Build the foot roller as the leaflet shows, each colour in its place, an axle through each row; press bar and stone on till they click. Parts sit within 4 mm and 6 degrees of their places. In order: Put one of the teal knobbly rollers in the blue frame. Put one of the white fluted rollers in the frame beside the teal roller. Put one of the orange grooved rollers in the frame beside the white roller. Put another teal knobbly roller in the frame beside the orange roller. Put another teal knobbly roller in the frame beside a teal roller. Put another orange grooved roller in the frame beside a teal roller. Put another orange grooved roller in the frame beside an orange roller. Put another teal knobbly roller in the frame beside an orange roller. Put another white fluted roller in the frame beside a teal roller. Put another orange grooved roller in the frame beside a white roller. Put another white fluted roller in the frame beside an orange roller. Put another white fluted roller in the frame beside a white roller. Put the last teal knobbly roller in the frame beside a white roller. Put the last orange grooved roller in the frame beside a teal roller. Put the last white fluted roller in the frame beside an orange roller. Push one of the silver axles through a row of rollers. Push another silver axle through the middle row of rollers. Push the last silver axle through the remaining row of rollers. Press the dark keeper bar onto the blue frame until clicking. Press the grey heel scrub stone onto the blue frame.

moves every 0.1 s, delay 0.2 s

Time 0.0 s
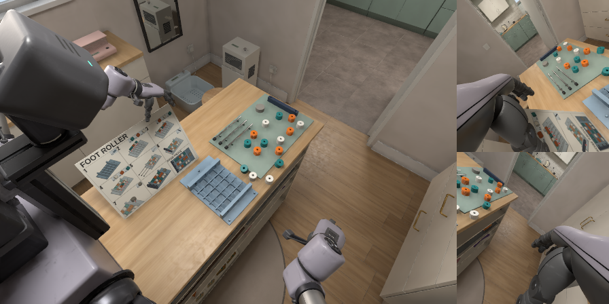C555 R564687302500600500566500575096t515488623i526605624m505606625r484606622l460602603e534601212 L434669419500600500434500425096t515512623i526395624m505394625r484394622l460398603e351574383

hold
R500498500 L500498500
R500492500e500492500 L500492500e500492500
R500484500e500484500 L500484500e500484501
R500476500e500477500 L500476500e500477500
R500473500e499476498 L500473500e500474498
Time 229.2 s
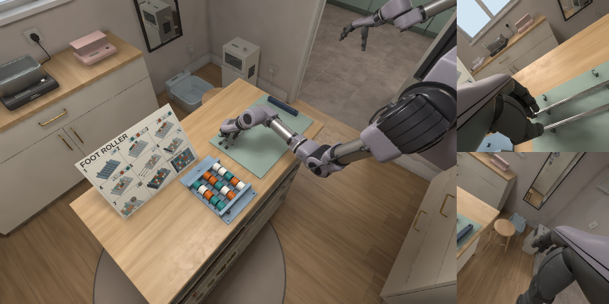C555 R645660520500600500437500578096t515488623i526605624m505606625r484606622l460602603e730573476 L503728440498600500584502446019t515470625i522436625m505436625r489460566l473463559e581677371

L500505516501507499500
hold
hold
L500501499500500500500
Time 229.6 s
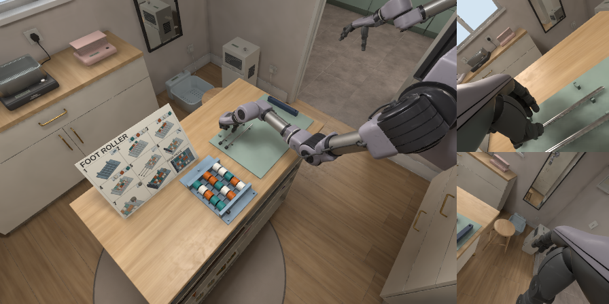C555 R645660520500600500437500578096t515488623i526605624m505606625r484606622l460602603e730573476 L502730450500600500575501434019t515470625i522436625m505436625r489460566l473463559e577674376

L499502500
L499508500
L499515499
L500518499
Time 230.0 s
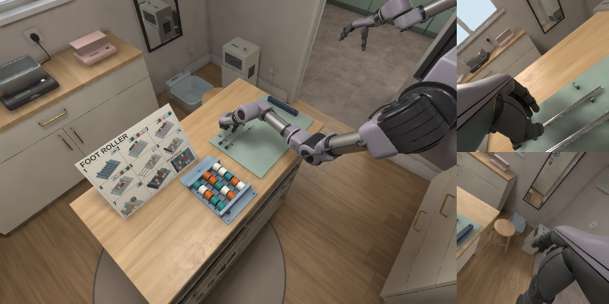C555 R645660520500600500437500578096t515488623i526605624m505606625r484606622l460602603e730573476 L502731450500600500575501434019t515470625i522436625m505436625r489460566l473463559e577673376

L500517499
L500515500
L500512500499500500500
L500507500
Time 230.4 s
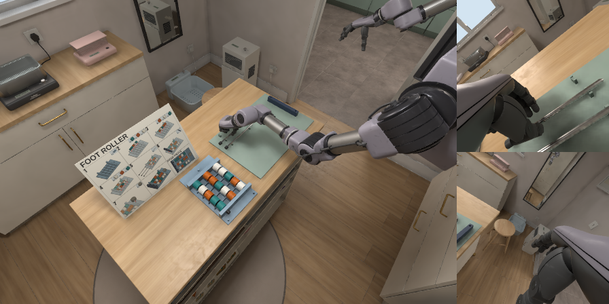C555 R645660520500600500437500578096t515488623i526605624m505606625r484606622l460602603e730573476 L502738450500600500575500434019t515470625i522436625m505436625r489460566l473463559e575673377

L500502500500500500500
hold
hold
L500499501
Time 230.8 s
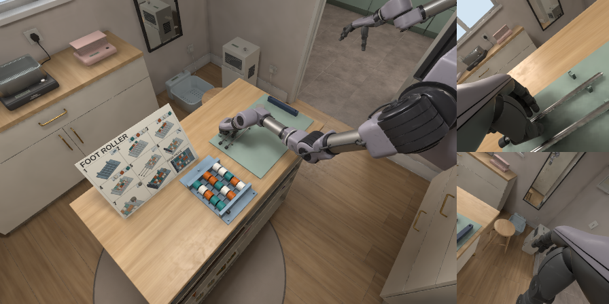C555 R645660520500600500437500578096t515488623i526605624m505606625r484606622l460602603e730573476 L502741450500600500575500434019t515470625i522436625m505436625r489460566l473463559e575672377

hold
L501499501
hold
hold
hold
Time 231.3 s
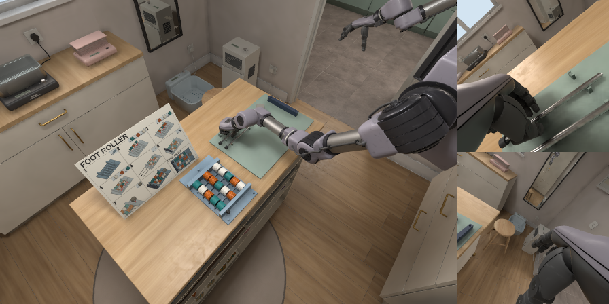C555 R645660520500600500437500578096t515488623i526605624m505606625r484606622l460602603e730573476 L502740450500600500575500434019t515470625i522436625m505436625r489460566l473463559e575672378

Lt500497500i500502500m500502500
Lt500494500i499505500m500505500
Lt500494500i499505500m500505500
Lt500494500i499506500m500505500
Lt500499500i499506500m500505500
Li499506500m500505500
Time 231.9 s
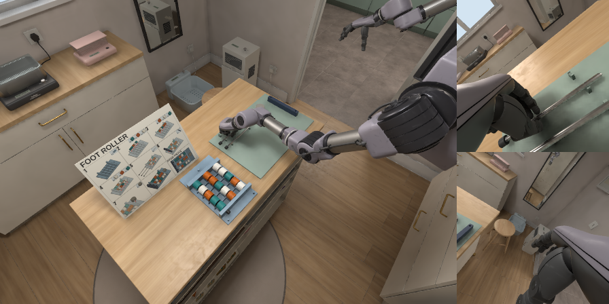C555 R645660520500600500437500578096t515488623i526605624m505606625r484606622l460602603e730573476 L502740450500600500575500434009t515465625i521441626m505442625r489460566l473463559e575672378

Lt500500499i499506500m500505500
Lt500496499i500502499m500501499
Lt501491497i500503498m500501498r500500499l500500499
Lt501489497i500503497m500501498r500500497l500500497
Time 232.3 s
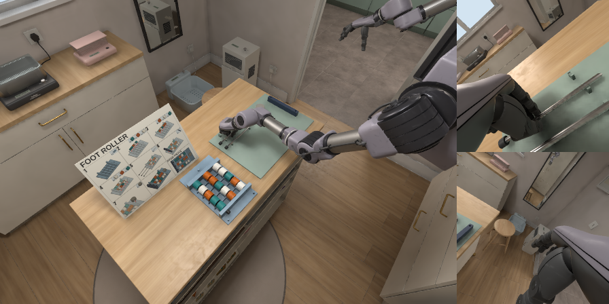C555 R645660520500600500437500578096t515488623i526605624m505606625r484606622l460602603e730573476 L502740450500600500575500434005t515466625i521447626m505446625r489460566l473463559e575672378

Li500502498m500502499
Lt501491498r500500497l500500497
Lt501493498i500504498r500500497l500500498
hold
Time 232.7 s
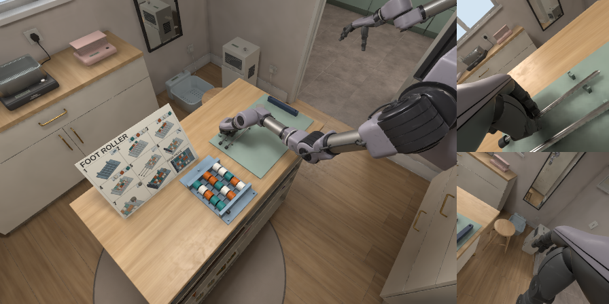C555 R645660520500600500437500578096t515488623i526605624m505606625r484606622l460602603e730573476 L502740450500600500575500434003t515463624i521445626m505445625r489460563l473463556e575672378

Lm500504499r500500497l500499498
hold
L500498500
L500495500i500505499r500499499l500499499
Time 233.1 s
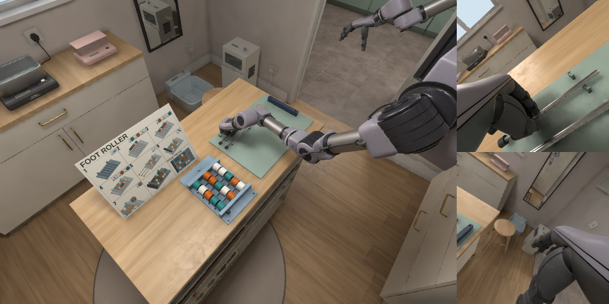C555 R645660520500600500437500578096t515488623i526605624m505606625r484606622l460602603e730573476 L502740450500600500575500434002t515463624i521446625m505446625r489460559l473462554e575672378

L500490500
L500485500
L501477497500498500500
L502472491500496500500
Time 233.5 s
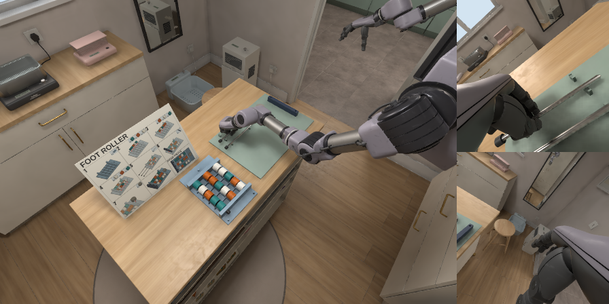C555 R645660520500600500437500578096t515488623i526605624m505606625r484606622l460602603e730573476 L502736450500600500575500434001t515462624i521446626m505447625r488459558l473461553e576673377

L506478477500490500500
L511487461500485499500
L515496448500481499500t500497500i500505498r500499500
L516499441499478500500
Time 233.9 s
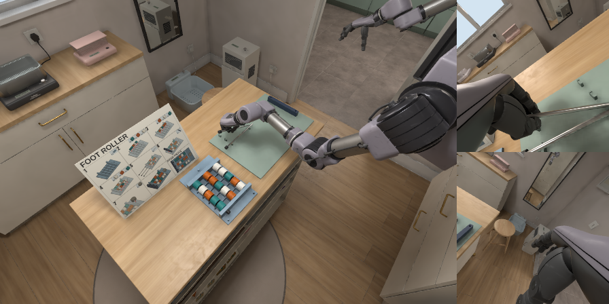C555 R645660520500600500437500578096t515488623i526605624m505606625r484606622l460602603e730573476 L505728441500600501583500444000t515460623i521447626m505449624r488459558l473461553e583678370

L517501437499476500500
L518501437499476500500t501495499
L518501436499476500500
L517501438499477500500
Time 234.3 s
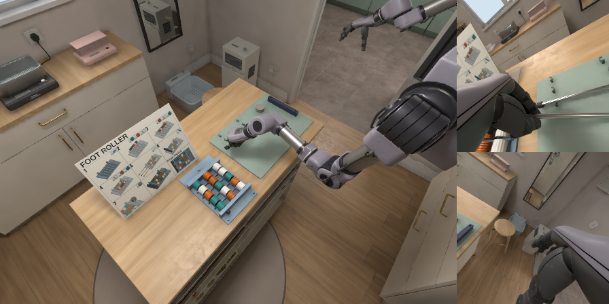C555 R645660520500600500437500578096t515488623i526605624m505606625r484606622l460602603e730573476 L512727416500600501596500473000t514460624i521448625m505449624r488458558l473461553e595684354

L517501437500476500500
L517501438500476500500
L518501437499476499500
L518501436499476499500
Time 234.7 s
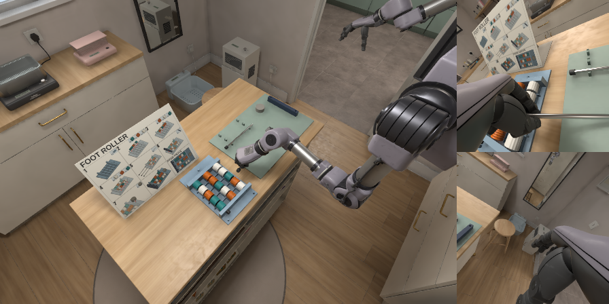C555 R645660520500600500437500578096t515488623i526605624m505606625r484606622l460602603e730573476 L520727388500600501599500511000t514460624i521448625m505449624r488458558l473461553e605685337

L517501436499476500500
L517501438499477500500
L517501437499476500500
L517501437499476499500
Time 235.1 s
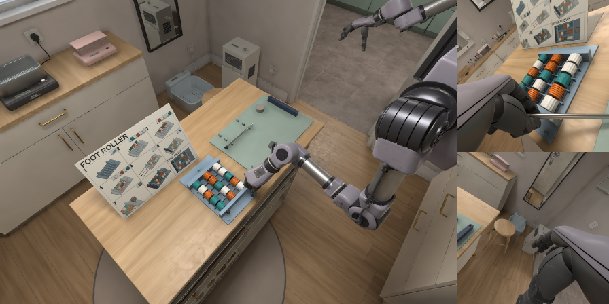C555 R645660520500600500437500578096t515488623i526605624m505606625r484606622l460602603e730573476 L527727365500600501592500539000t514460624i521448625m505449624r488458558l473461553e611682319

L517501441499478499500
L515502446499480500500
L511511458499483500500
L507520472499488500500
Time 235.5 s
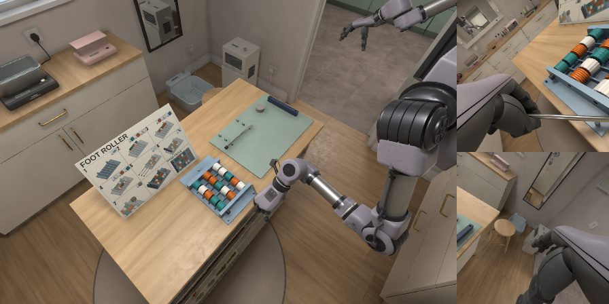C555 R645660520500600500437500578096t515488623i526605624m505606625r484606622l460602603e730573476 L534728341500600501576499565000t514460624i521448625m505449624r488458558l473461553e611675299

L504527486499493499500
L502527495
L500517500t502496499i500505499m500501500
hold
